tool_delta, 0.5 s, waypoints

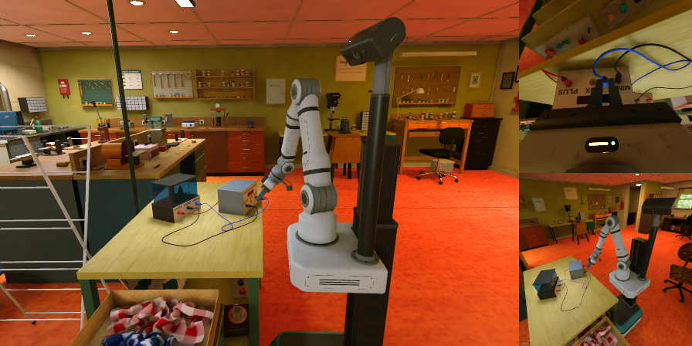R -5 483 1334, -57 80 20, -33 0 -94, 11. Base. Camera 569, 0 26 97, 100 1 0

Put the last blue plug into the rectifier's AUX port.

R510468531502485502489 B500500500
